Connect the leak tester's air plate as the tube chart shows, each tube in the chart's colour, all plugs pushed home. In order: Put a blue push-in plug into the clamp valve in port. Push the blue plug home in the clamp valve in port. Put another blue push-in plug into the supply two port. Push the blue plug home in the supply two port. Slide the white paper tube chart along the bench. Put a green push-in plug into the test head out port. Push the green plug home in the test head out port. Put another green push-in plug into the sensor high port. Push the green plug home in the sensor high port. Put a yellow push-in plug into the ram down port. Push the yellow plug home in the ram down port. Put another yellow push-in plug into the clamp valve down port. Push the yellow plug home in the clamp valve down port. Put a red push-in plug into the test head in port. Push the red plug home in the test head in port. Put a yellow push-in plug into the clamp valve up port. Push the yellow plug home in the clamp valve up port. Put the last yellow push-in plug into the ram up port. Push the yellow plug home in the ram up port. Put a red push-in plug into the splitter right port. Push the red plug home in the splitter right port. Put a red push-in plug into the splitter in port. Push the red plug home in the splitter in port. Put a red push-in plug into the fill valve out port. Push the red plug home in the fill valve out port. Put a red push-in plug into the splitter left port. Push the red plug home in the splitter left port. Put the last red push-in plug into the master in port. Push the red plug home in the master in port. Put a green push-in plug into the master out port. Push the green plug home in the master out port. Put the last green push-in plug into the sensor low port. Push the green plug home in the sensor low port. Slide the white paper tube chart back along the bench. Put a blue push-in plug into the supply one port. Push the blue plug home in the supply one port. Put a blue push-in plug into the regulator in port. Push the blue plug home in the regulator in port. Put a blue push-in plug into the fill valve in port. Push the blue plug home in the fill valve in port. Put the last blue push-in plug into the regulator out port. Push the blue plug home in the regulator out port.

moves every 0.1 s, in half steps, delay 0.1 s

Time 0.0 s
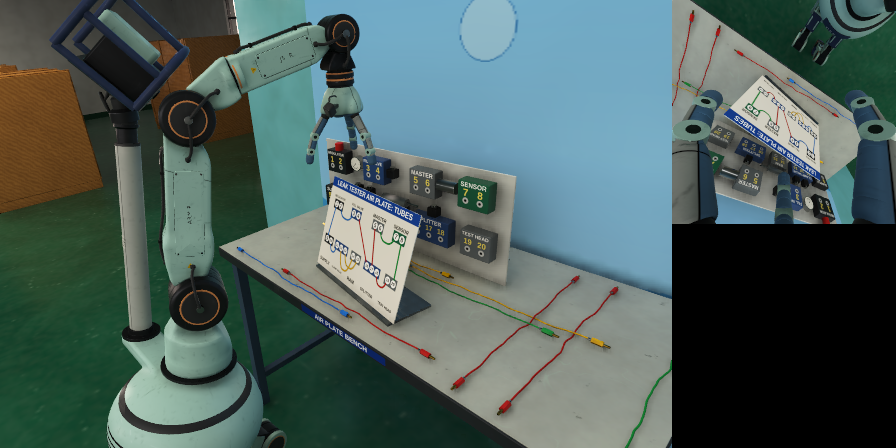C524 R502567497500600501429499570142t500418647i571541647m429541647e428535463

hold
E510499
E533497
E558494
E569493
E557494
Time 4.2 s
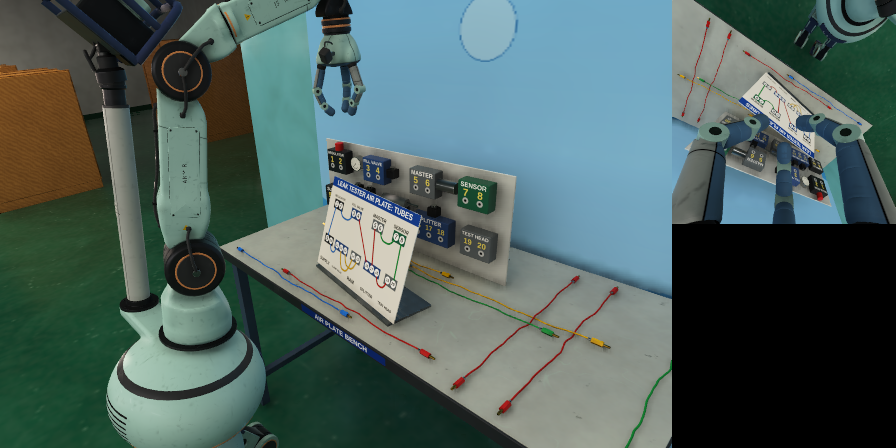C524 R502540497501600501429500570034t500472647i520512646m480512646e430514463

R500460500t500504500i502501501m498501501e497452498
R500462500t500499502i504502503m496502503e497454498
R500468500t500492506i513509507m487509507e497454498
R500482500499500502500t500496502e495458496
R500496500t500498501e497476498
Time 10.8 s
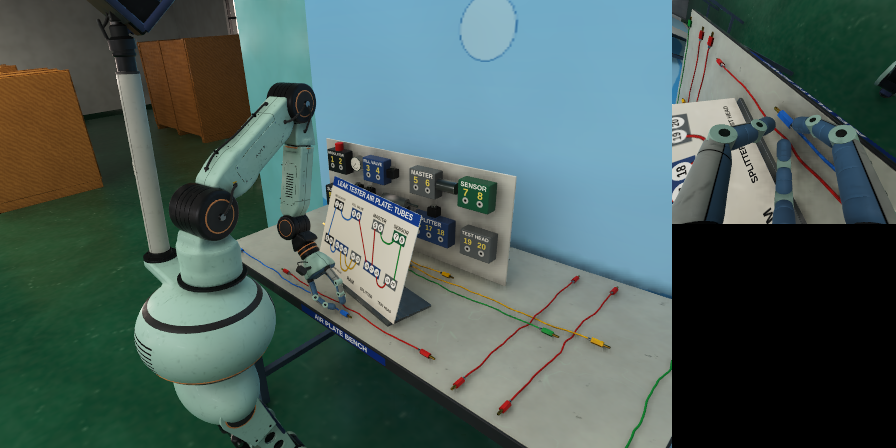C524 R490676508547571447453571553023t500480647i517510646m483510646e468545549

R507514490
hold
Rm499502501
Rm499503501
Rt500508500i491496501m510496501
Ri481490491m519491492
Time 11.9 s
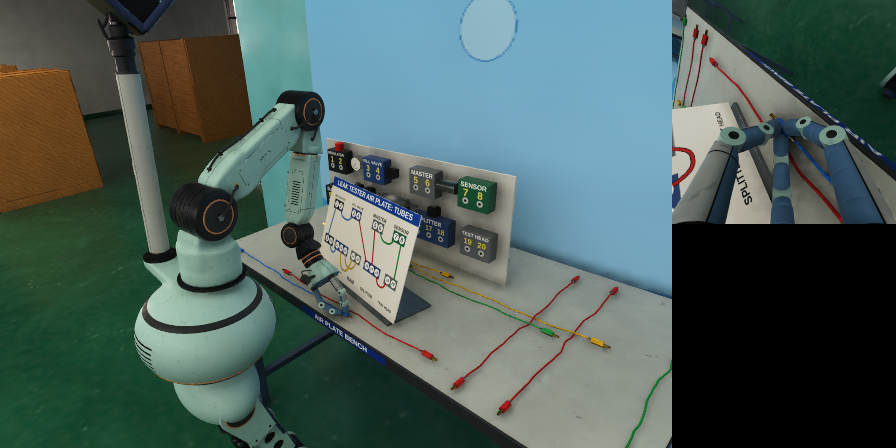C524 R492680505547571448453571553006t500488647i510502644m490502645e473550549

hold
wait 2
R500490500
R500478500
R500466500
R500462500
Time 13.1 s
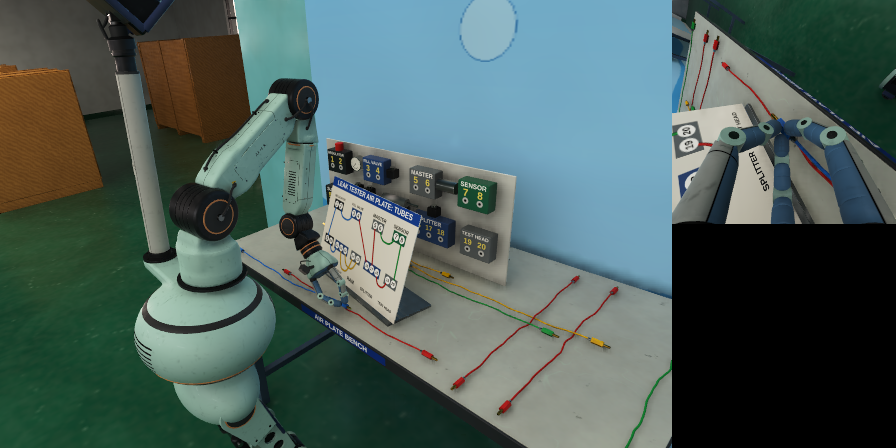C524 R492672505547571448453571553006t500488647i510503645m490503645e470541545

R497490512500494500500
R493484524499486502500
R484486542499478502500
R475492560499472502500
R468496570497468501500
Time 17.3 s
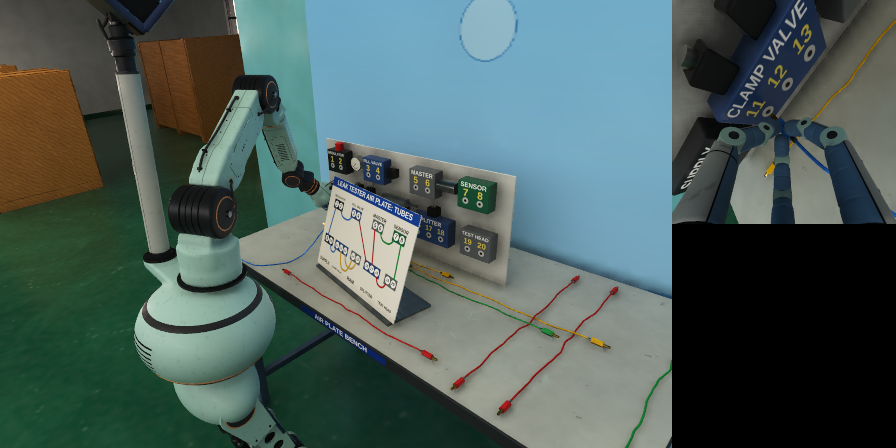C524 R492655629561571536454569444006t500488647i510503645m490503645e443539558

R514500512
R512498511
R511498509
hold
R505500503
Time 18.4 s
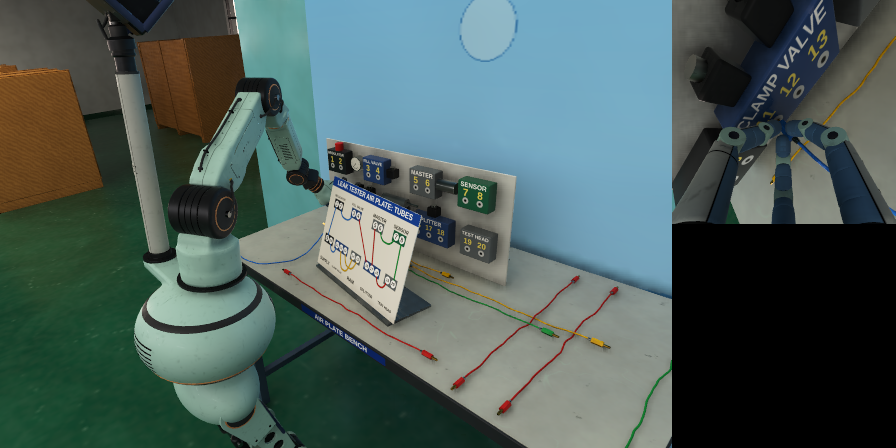C524 R496655632560571536454568444008t500488647i510505645m489505645e444540559

Rt500495500i504503500m496503500
Rt500496500
Rt500497500
Ri502501501m499501501
Rm499501501
R499500497
R496498495
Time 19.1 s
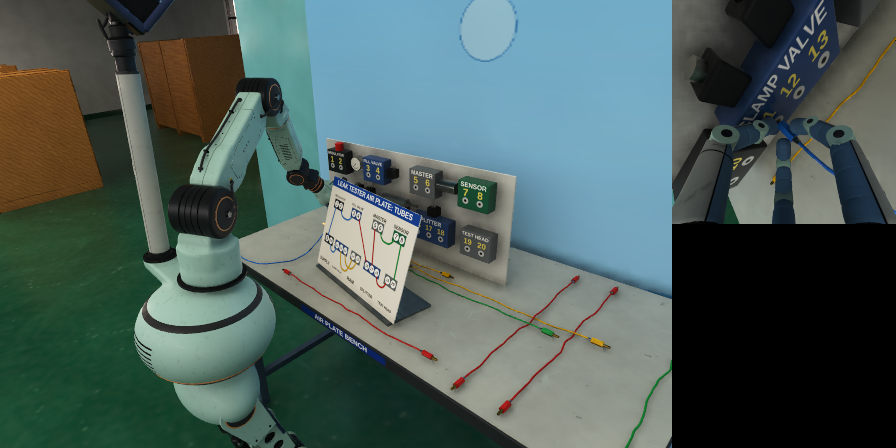C524 R496655632561571536454569444018t500482647i514508646m485508646e444540559

R493500493501498498500
R489504491
R489508491501498498500i501501501
R493508493
R496506495
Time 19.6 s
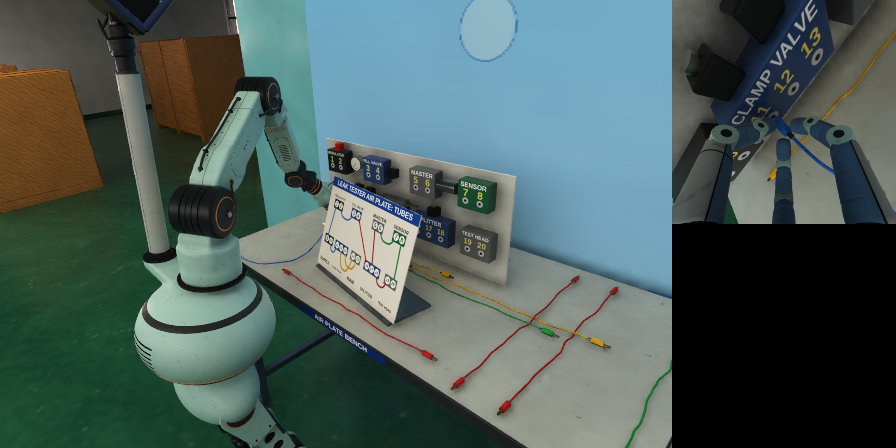C524 R494656630561570538455569444020t500482647i515508646m484508646e444540558

hold
hold
hold
Ri482490492m518490492
Ri478488486m521488486
Ri480488486m520489486
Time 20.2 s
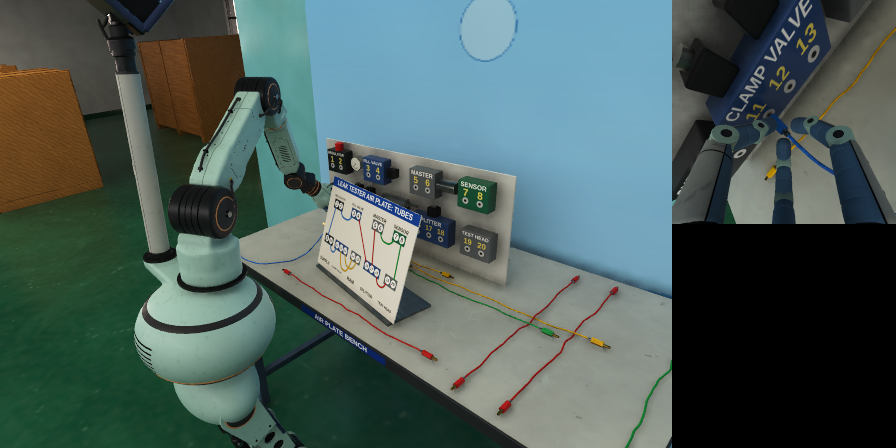C524 R493656629561570538455570444015t500482647i512507646m488507645e444540559

Ri479490484m521491484
Ri478493484m523494484
Ri478495484m523496484
hold
hold
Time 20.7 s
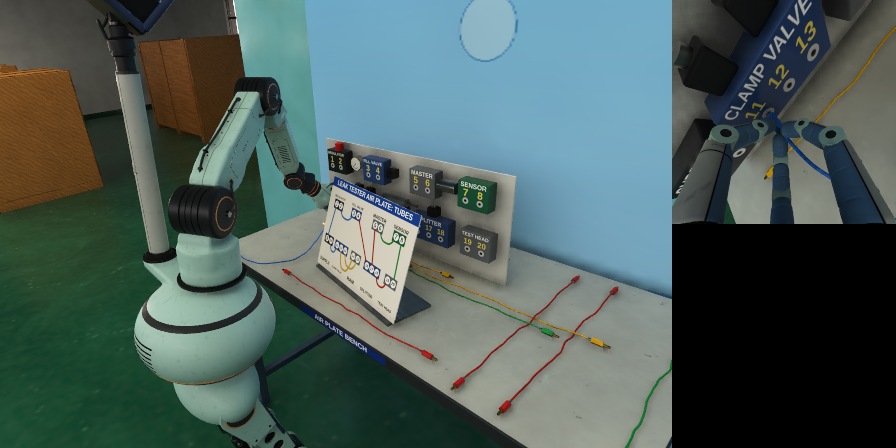C524 R493657629561570538455569443007t500481647i508500642m491500642e444540559

hold
R507500504
R510502507
R517502511
R523504516
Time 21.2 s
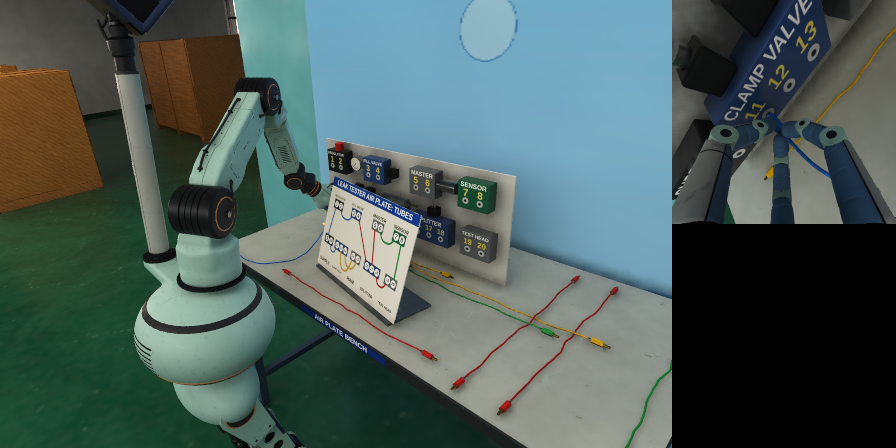C524 R493657629561570538455569443007t500481647i508501642m492501642e444540559

R523502516
R519500515
R519500515
R516500513
R507502504
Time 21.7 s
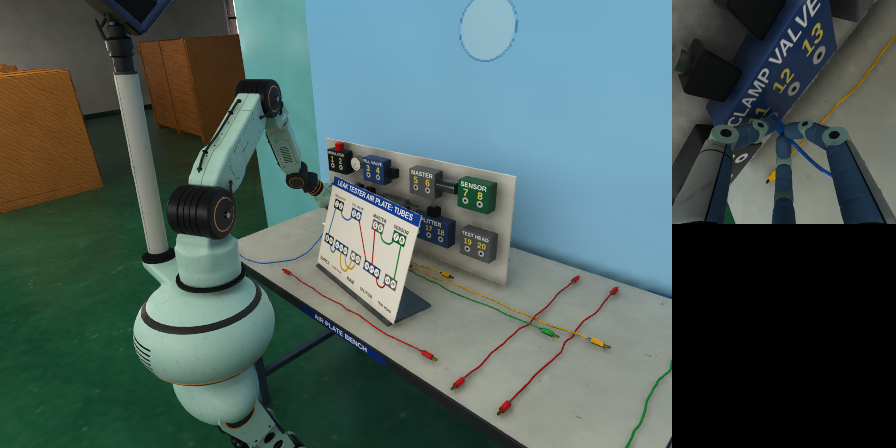C524 R495657631561570538455569443009t500481647i508504642m492505642e445541559

R498504496
R498502496
R499500497
Ri478494485
Rm523495485
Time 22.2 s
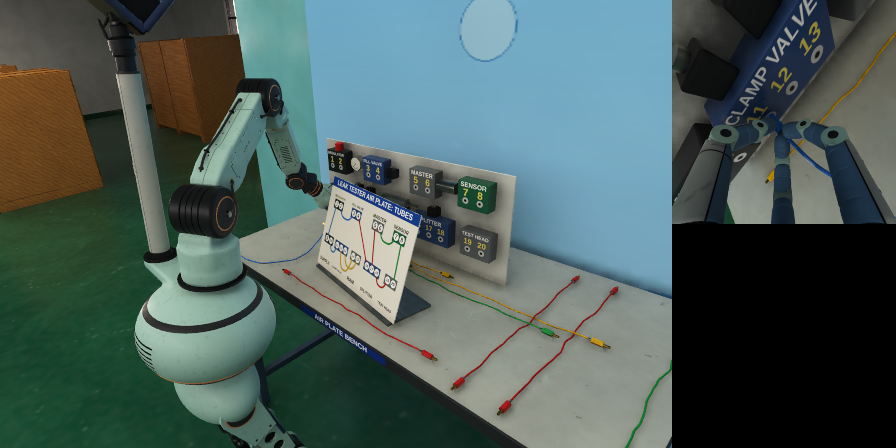C524 R495657630561570538455569444008t500481647i508502641m492502641e444541559

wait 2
R498498499t500499499i512510506m489510506
R495494497i514512507m487512507
R487486491i515513507m486513507
R480480487500498500500i506504502m494504502
R471472483495494504500i499499499m501498499
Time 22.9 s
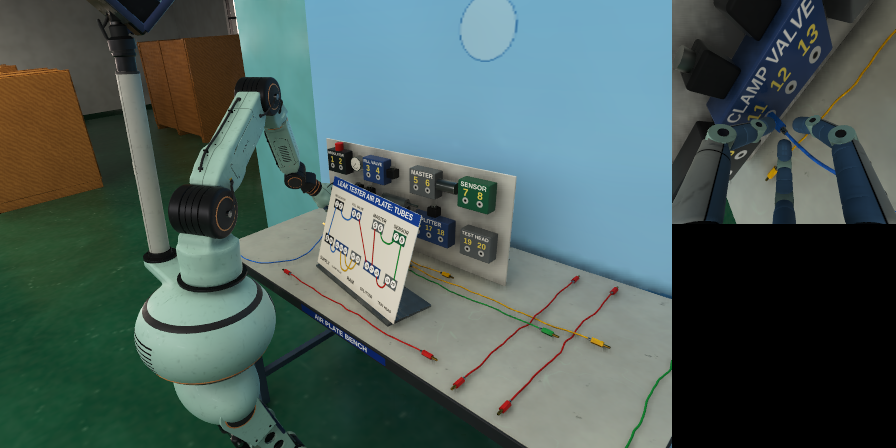C524 R493656629561570538455569444028t500480646i519512648m481512648e443539558

R461470479491488511500i496497498
R448472473486482514500t500500501
R439478469483478518500
R433482470485474519500i499499500m501499500
R435490471487472520500
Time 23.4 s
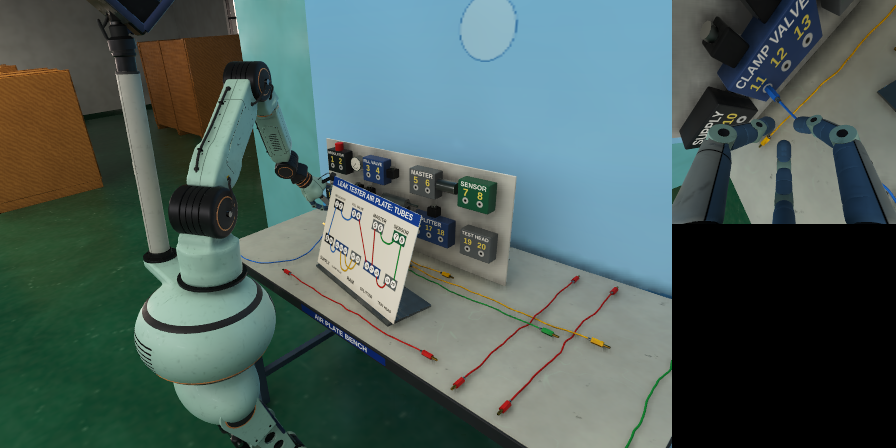C524 R481649623549578538458560432025t500480647i518511647m482511647e439528550

R433496470489470519500
R434498473492470519500
R434502473494470520500
R434504473496468521500
R434508473498468521500
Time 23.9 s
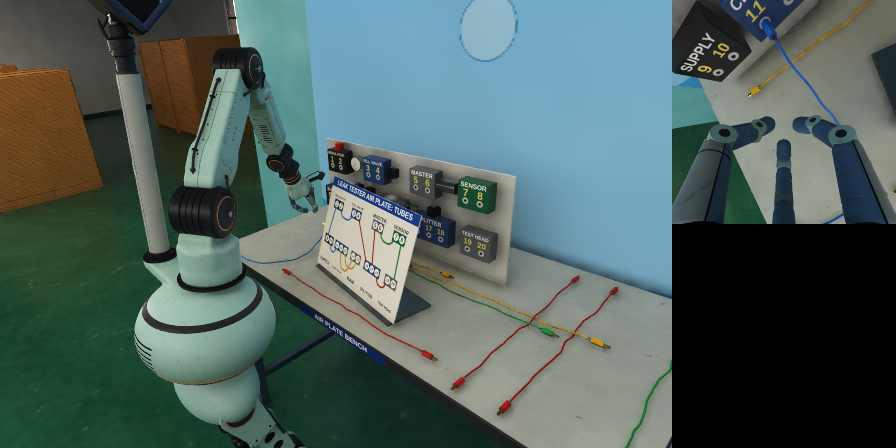C524 R464647616527587541468548418024t500480647i517510647m483510647e437520542

R434512473498468521500
R433514475499470519500
R433516475501470520500
R433516475503468521500
R433518475504468522500
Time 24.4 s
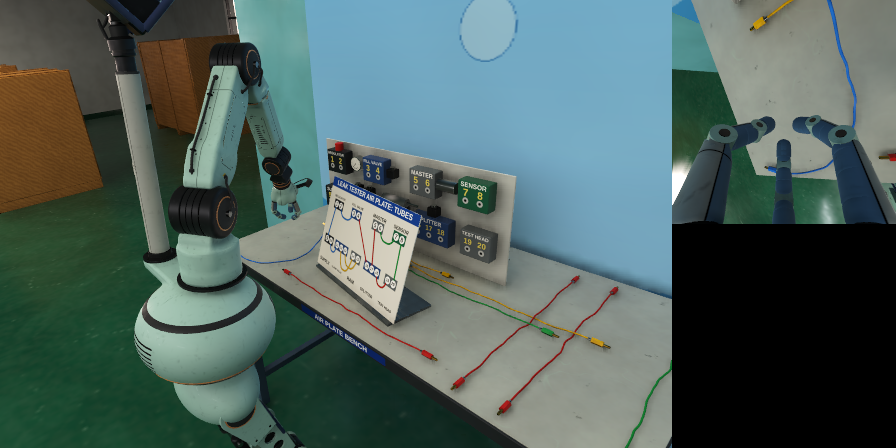C524 R446649609499590543485543411024t500480647i517510647m483510647e437517539

R433522477507470519500
R432524479511472519500
R427526480515472517500
R424530481519472515500
R421534481521474512500
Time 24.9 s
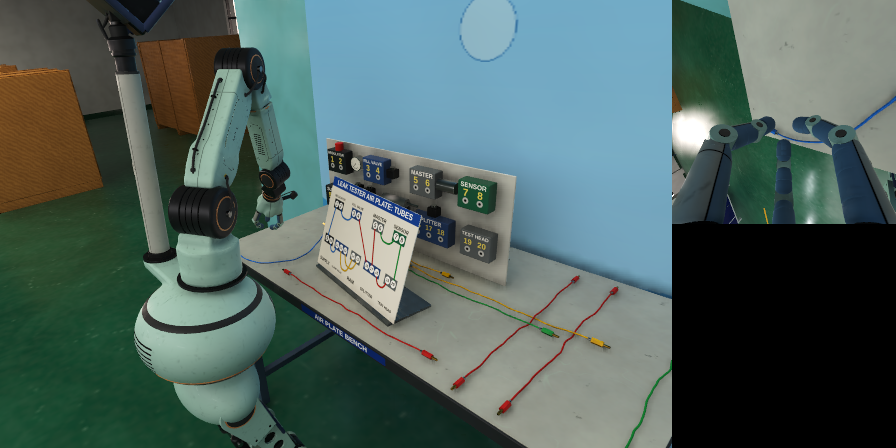C524 R426654603471584546502548412024t500480647i517510647m483510647e438521543

R426538485523476508500
R433542492524480504500
R446542498520484499500
R462536503517490497500
R477528506511494498500
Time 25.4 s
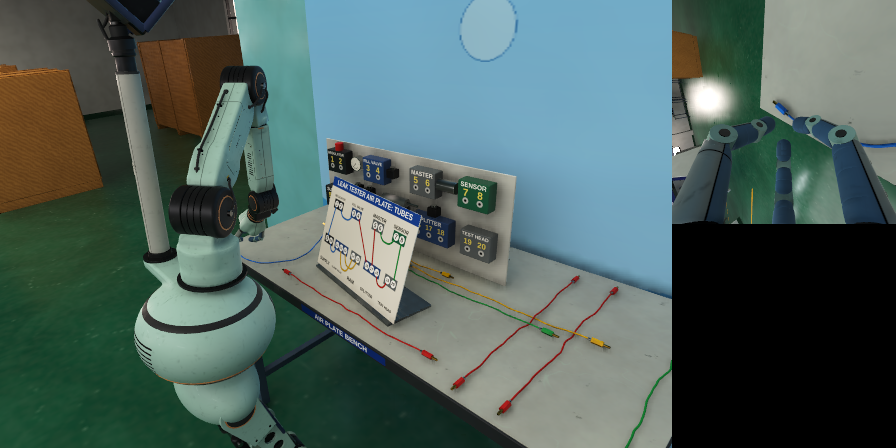C524 R405665600455571554517566427024t500480647i517510647m483510647e436533556

R491514503
R497504501
hold
hold
R484518516
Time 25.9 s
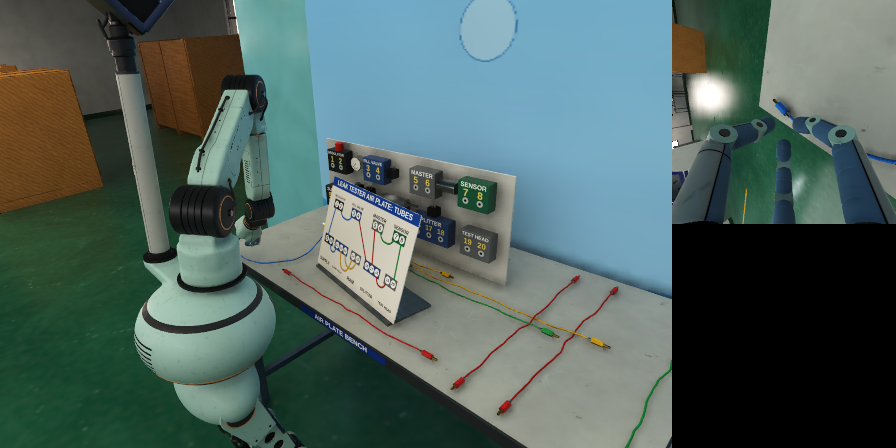C524 R402668601454569556519569430024t500480647i517510647m483510647e434538560

R470534531500502500500
R465542539
R465544539
R470536531500502500500
R482524519
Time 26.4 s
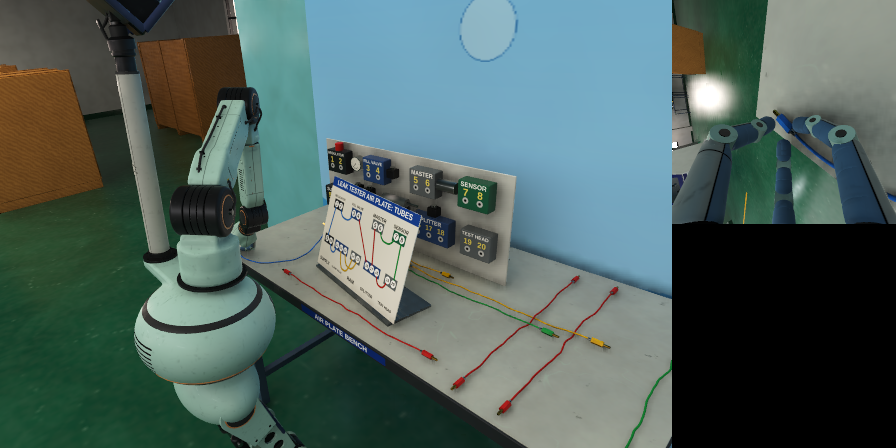C524 R394678609455569556519569430024t500480647i517510647m483510647e428547566

R491514511
Ri503505503
Ri505507503
Ri506508504
Rt500509500i499502503m509495500
Rm522488487
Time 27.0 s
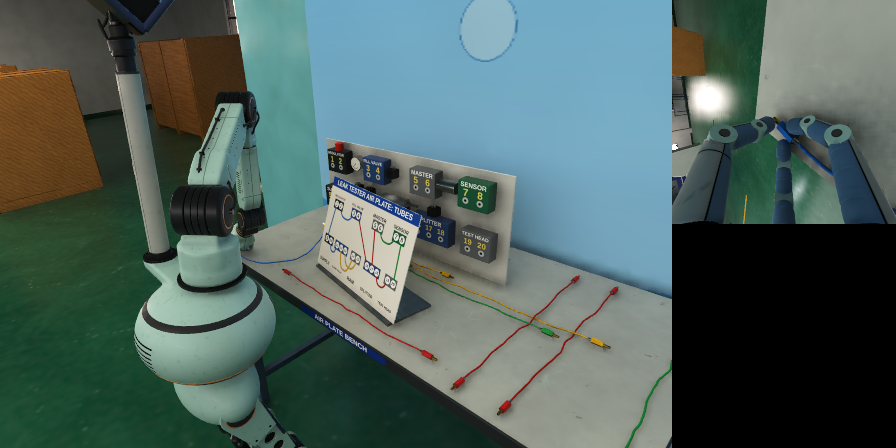C524 R393680611455569557519569430020t500480647i513504644m483510647e425549568

Ri482493491m522488487
Ri478492485m521489485
Rt500501499m522492483
Ri479496487m523494484
Rt500503498i479497487
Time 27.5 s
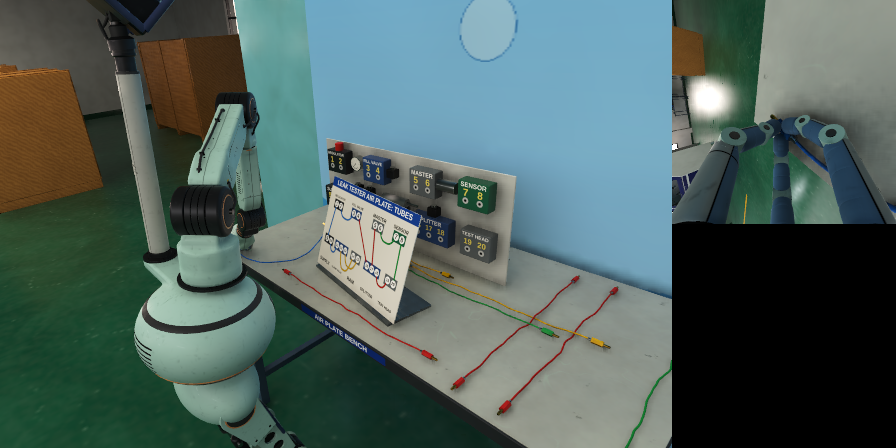C524 R392680611455569557518569430006t500487647i511499644m491501643e425550568

Rt500504497
Rt500505497
Rt500506498
hold
hold
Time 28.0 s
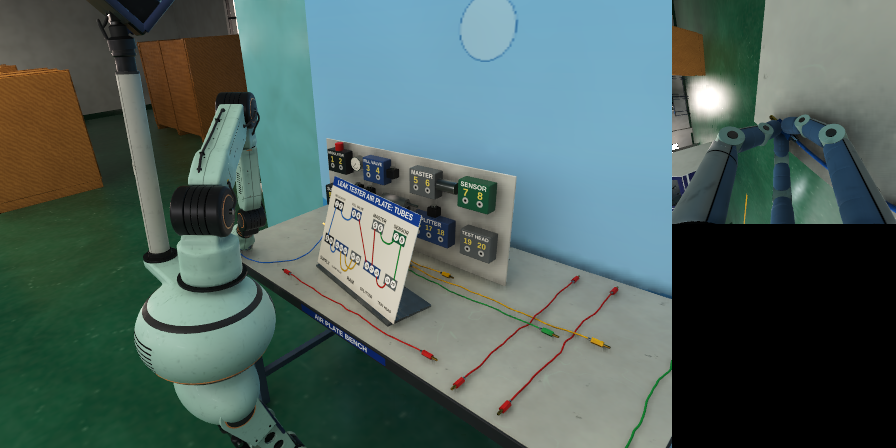C524 R393680611455569557518569430005t500488646i512499644m492501643e425550568

hold
R500490500t500499501
R500480500t500498501
R500468500t500498501
R500462500
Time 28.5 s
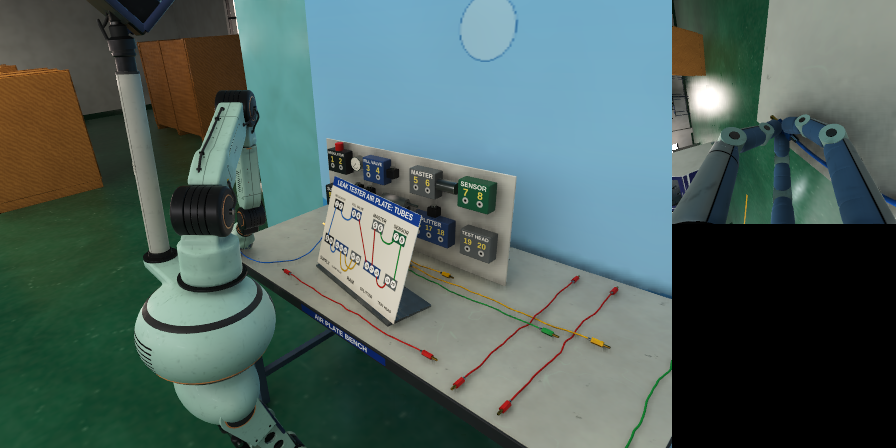C524 R393678611455569557518569430005t500488647i512499644m492502643e425548567

R500472500
hold
hold
hold
hold
hold
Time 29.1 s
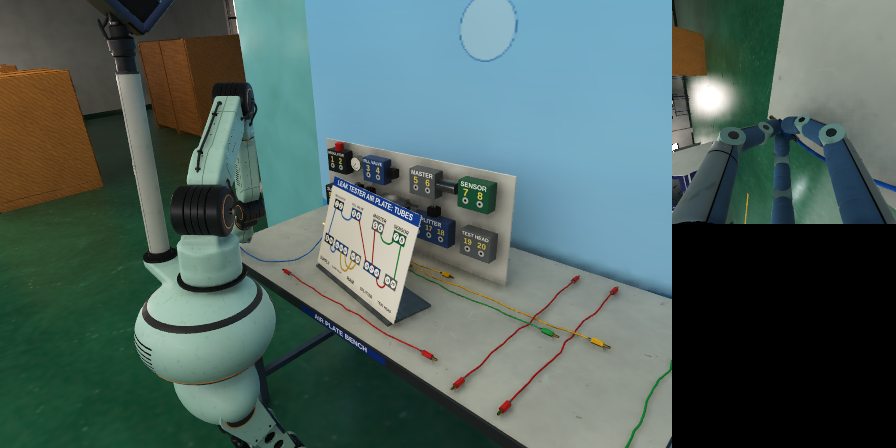C524 R393673611455569557518569430006t500487647i512499644m492502643e425543564

hold
R506482502500506500500
R515464503500512500500
R530454506500520500500
R547454509498528499500
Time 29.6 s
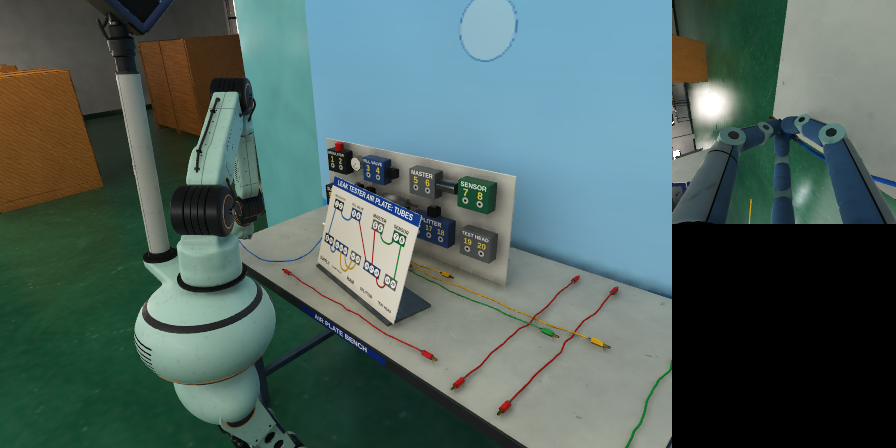C524 R395668611459569559514569429006t500487647i512498644m492502643e425539562

R558456514497532501500
R564462516498534503500
R568468517498536503500
R570472518498536503500
R572476519499538504500
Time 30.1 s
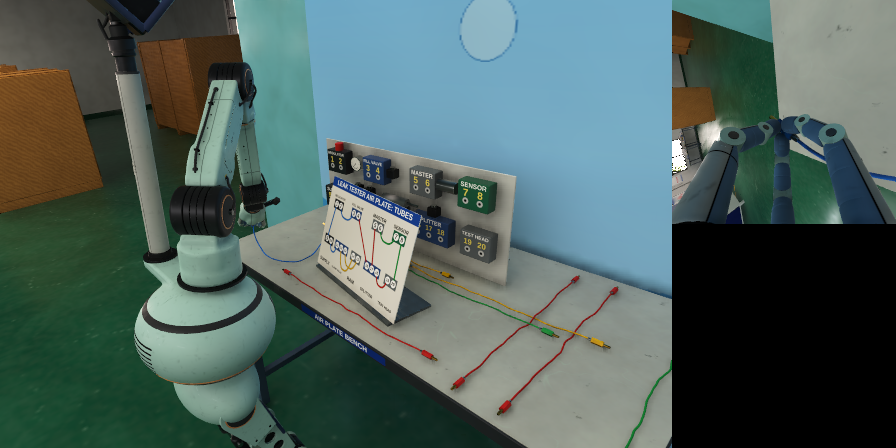C524 R410658615475570567493568427006t500487647i512498644m492502643e428529554

R572478519499538504500
R569480519499536504500
R570484520498536506500
R572486522500536507500
R574488523500536507500
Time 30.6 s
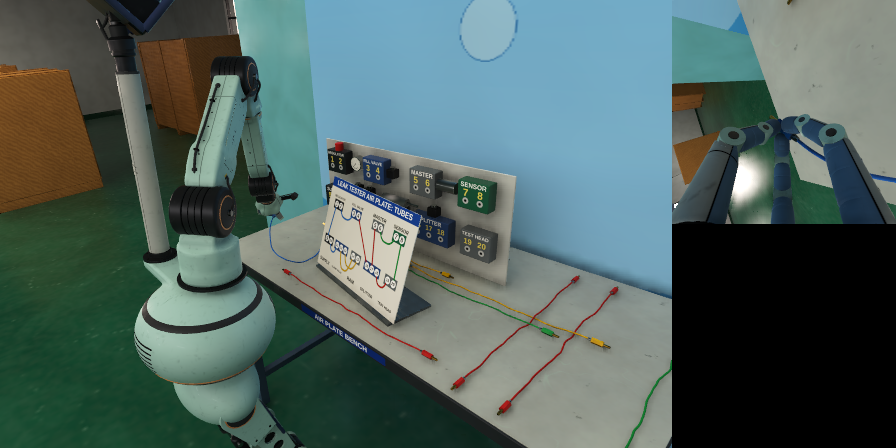C524 R432652621497570572462565434006t500487647i512498644m492502643e433525549

R574490523503536507500
R572492522503534507500
R574494525503534509500
R576498527503536509500
R578502528505536511500
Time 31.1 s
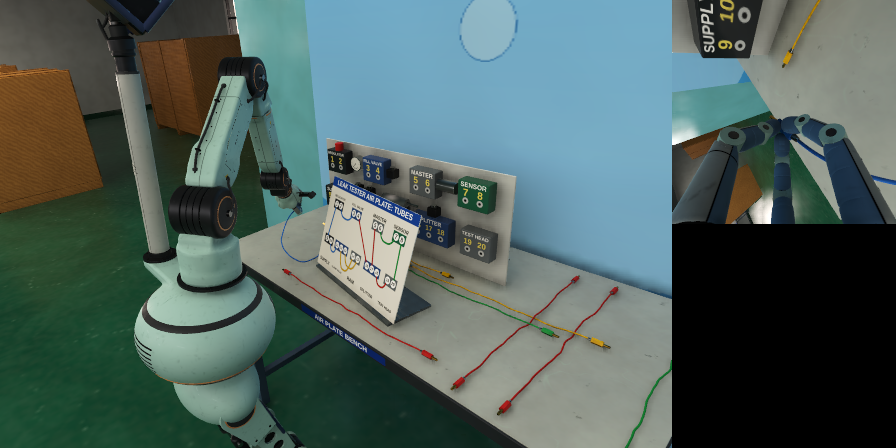C524 R452650628514569571438562452006t500487647i512498644m492502643e438526549

R577506529505534511500
R577512532505532511500
R572516533505530511500
R561520531506526509500
R546522525506518506500
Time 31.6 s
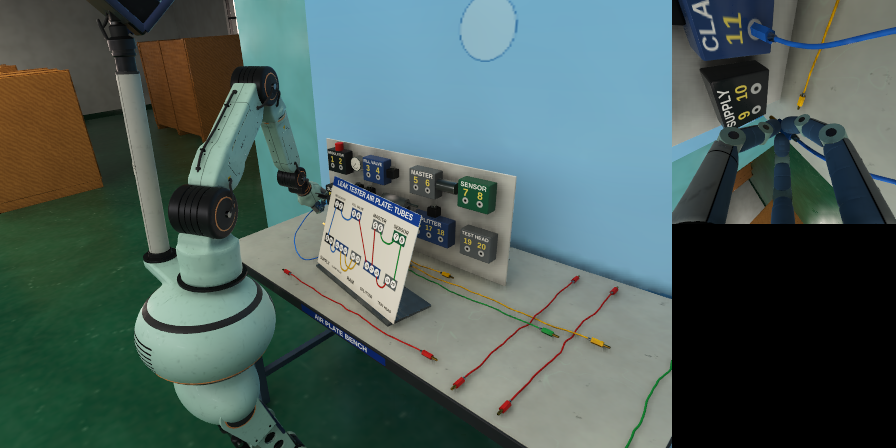C524 R473653636528568568421556476006t500487647i512498644m492502643e444533553

R528518516503510502500
R513510509502506501500
R505504503
hold
hold
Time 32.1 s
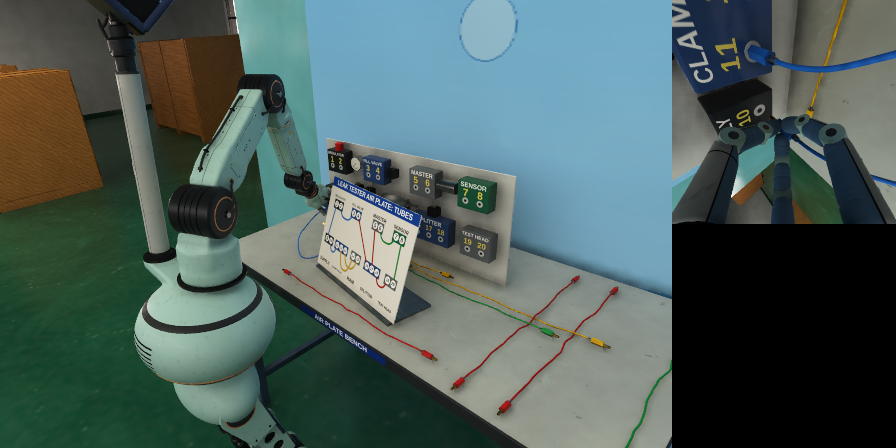C524 R479656640531567567418555483006t500487647i512498644m492502643e447538556

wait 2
R509496508497498501500
R517492514495498504500
R519494515
R517498514
R516500513500498500500
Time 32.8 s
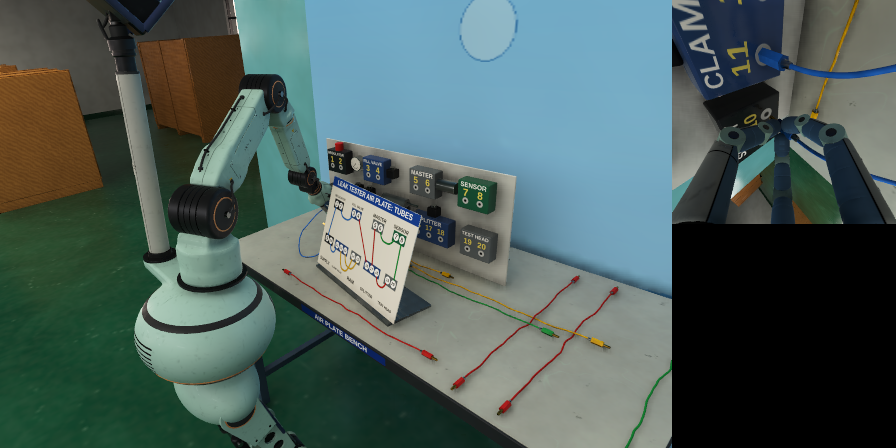C524 R481655642529569566417553481006t500487647i512498644m492502643e448538556

R514498512
R512500511
R511498509t500503499
R510498507t500504498
Rt500504498m520490485
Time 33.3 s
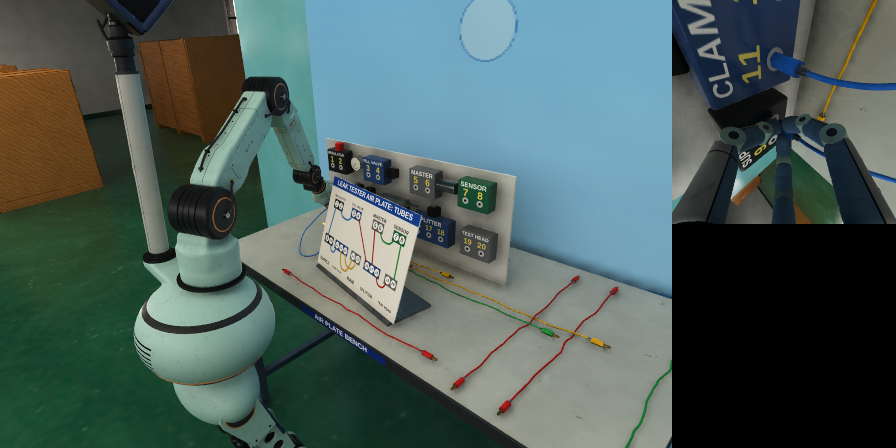C524 R484655645528569566417553480006t500487647i513499644m493504643e450540556

Rt500503498m520489484
hold
Rt500501500
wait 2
Rt500497501i481500492m512491493
Rt500495502i477499490m514490492
Rt500494502
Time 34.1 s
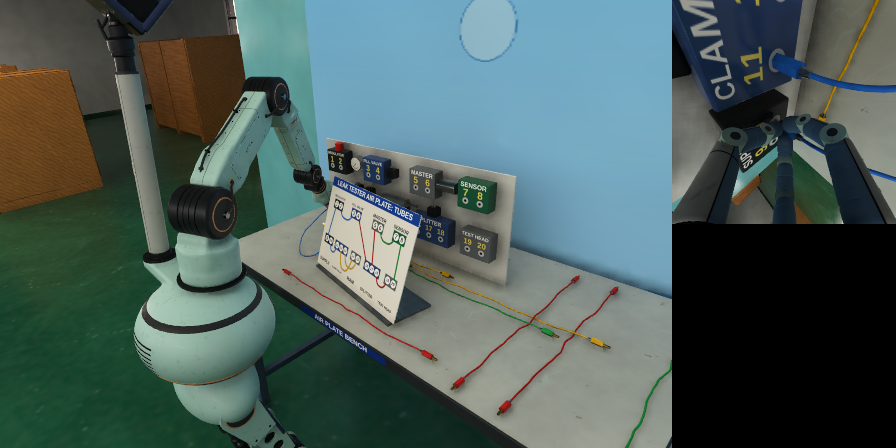C524 R484655645528569566417553480005t500490646i513499644m494505643e450540556

Rt500498501i479498490m516490490
Rt500502500
Rt500503499m517491490
hold
hold
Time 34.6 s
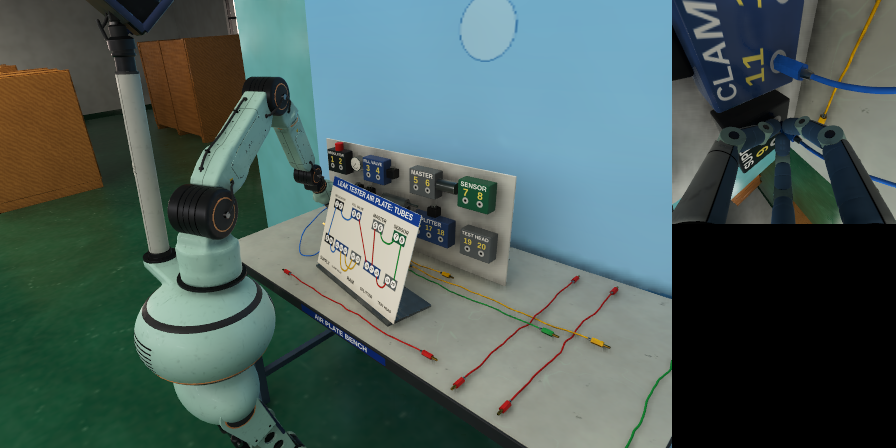C524 R485655645528569566417553480006t500487647i510500645m491503645e450540556

hold
R502500504
R503500507
R506500506
R507500507
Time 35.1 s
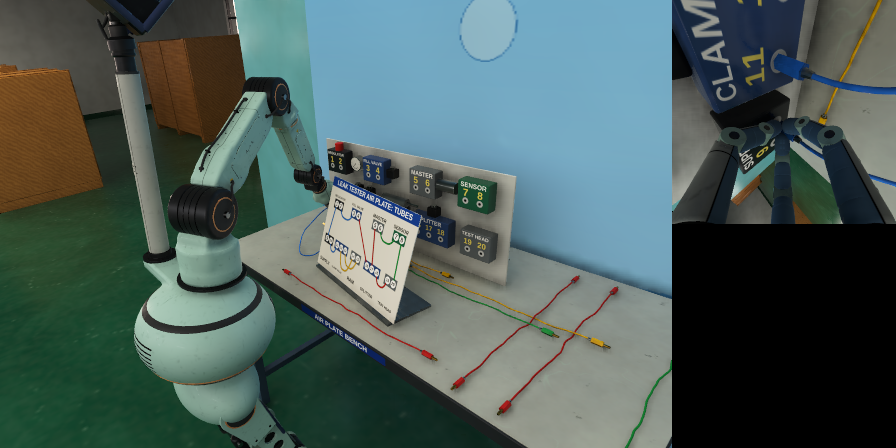C524 R485655645528569566417553480005t500488647i510500645m491503645e450540556

R506500506
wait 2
Ri490498495m509496495
R503498502i499500500m501500500
R501498498504498498500t500498500i502501500m498501500
R499498494506496494500t500495500i504502500m496502500
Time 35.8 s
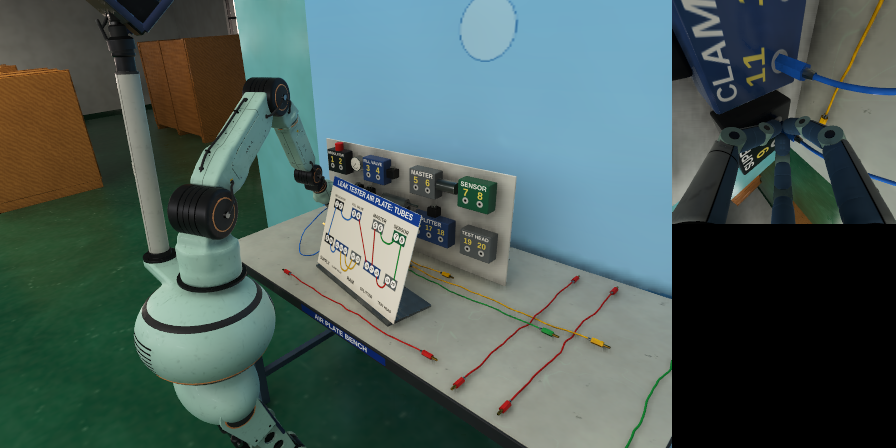C524 R485655645528569566417553480006t500488647i511501646m491503645e450540556

R492502490506494492500t500494500i505505500m494504500
R487502487508492491500i504506501m494505501
R487504487508492491500i502505501m496504501
R488506489507494493500i501504501
hold
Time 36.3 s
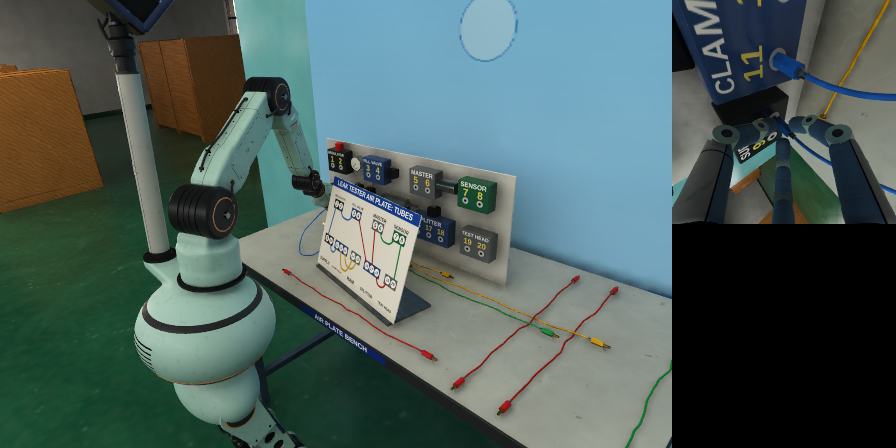C524 R483655643529564572422559479018t500482647i515506646m485507646e450540556

hold
hold
Ri491495500m509495500
Ri478488486m522488486
Ri478488486m522488486
Ri482490486m520490485
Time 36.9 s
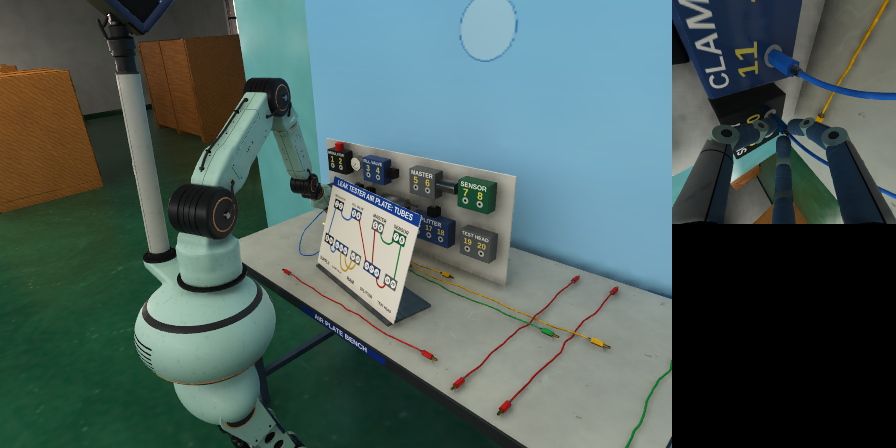C524 R482656642529561573424561479009t500482647i508504645m491504645e450541557

Ri478492484m522493484
Ri477494484
hold
Rm523494484
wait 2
R505500503
R509502508
R514502514
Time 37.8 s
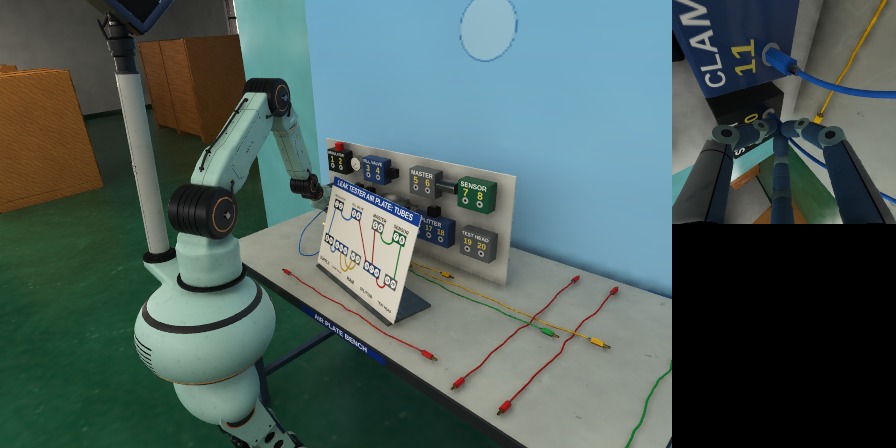C524 R482656642529562573424561479007t500482647i508500643m491501643e450541557

R521502519
R523500520
R523498520
R523498520
R519496518
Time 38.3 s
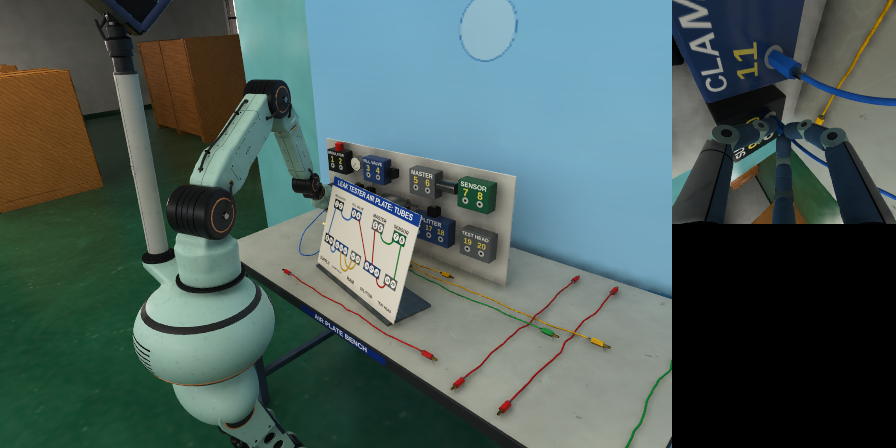C524 R483656643528562573424561478009t500482647i507504643m491505644e451542557

R508500510
R497502498
R495502497
hold
hold
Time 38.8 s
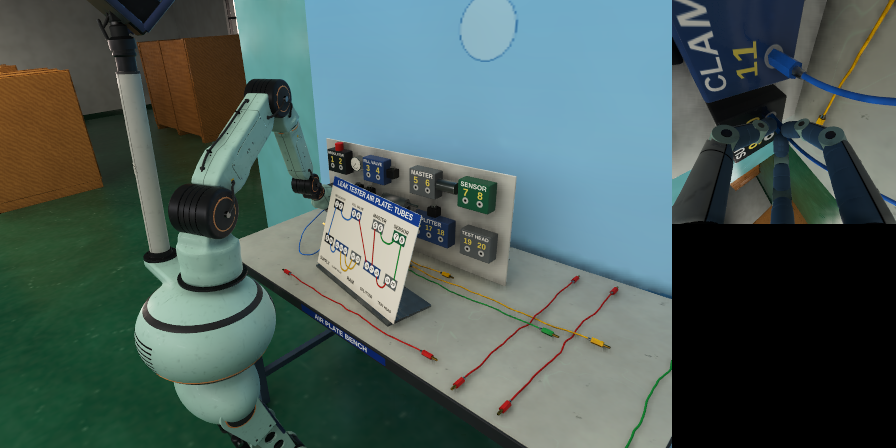C524 R483657644529562573424561479007t500482647i507501642m491501643e451542557

hold
R501496496t500492500i517514504m484514504
R498492492i521517505m481516504
R494488484t500494500i523518505m480518504
R490482479i509506502m492506502
R486474474497504508500i499499500m501499500
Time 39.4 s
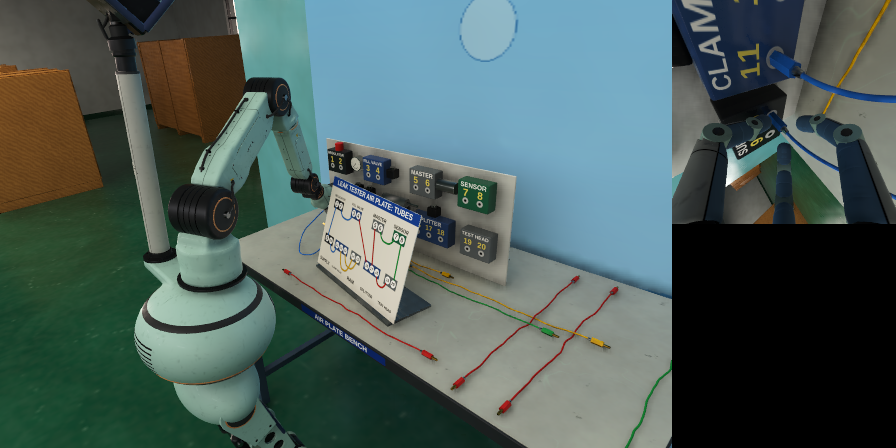C524 R482655642529561573424561479039t500474647i524515647m476515647e450540556

R484468470496510517500i496496500m504496500
R481460468496516524500
R476454467496518528500i498498500
R476452465494520530500
R478454464492522531500
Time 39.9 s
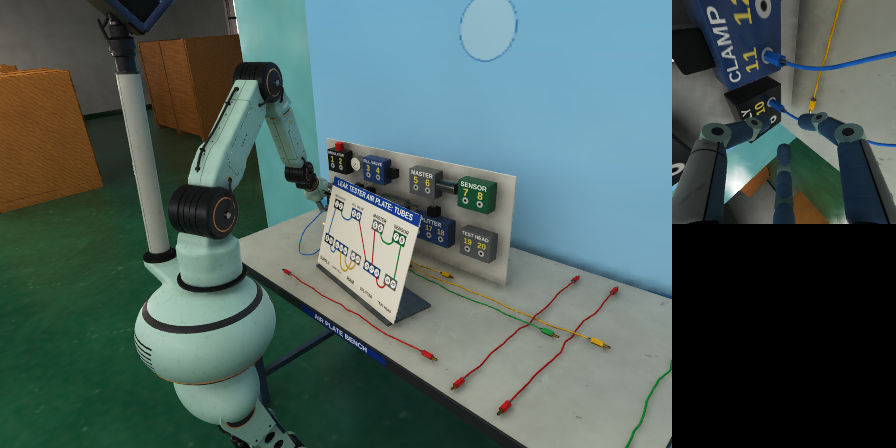C524 R477646634526568569413547486037t500474647i523513647m477514647e447528548

R482458466493524529500
R483458467494526527500
R486460467492526526500
R490460465492526526500
R492462466493528524500
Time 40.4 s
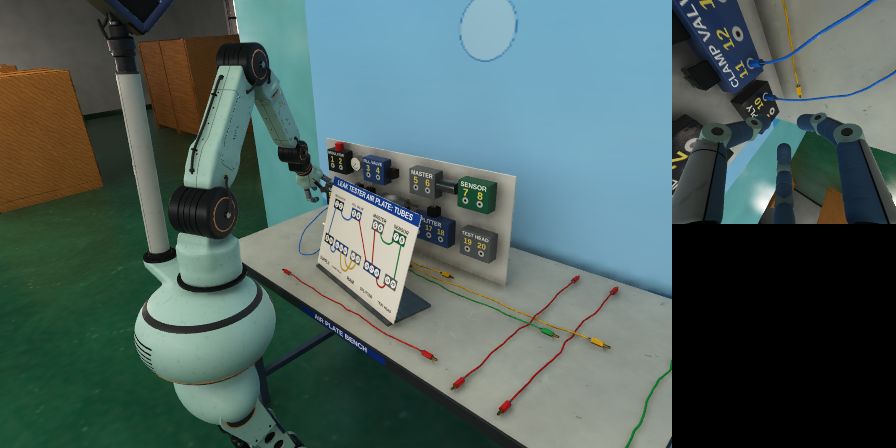C524 R472634624521578559403522505036t500474647i522513647m477513647e441517536

R493464467493528524500
R496464466493528522500
R500464464491530521500
R503466463491532521500
R502468465492532519500
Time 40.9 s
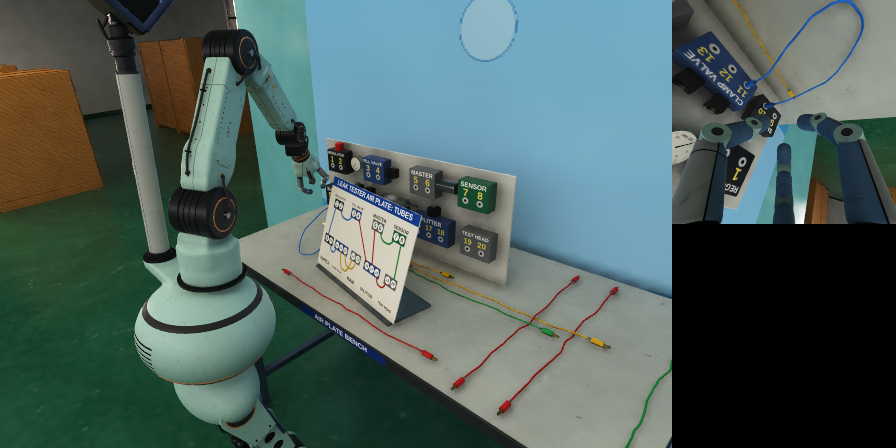C524 R471624614518585549405502531036t500474647i522513647m477513647e438509525

R504470464493532517500
R507470464493532517500
R510470463492532516500
R510470463490534515500
R512472464491534513500
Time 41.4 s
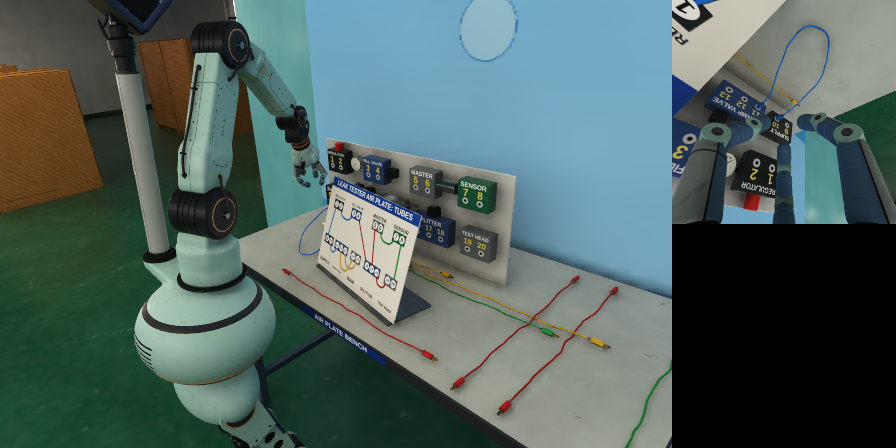C524 R472616603516591538419490558036t500474647i522513647m477513647e435505516

R515472462491534513500
R517474461491534513500
R518474462491534511500
R520476463491534511500
R520478463492536509500
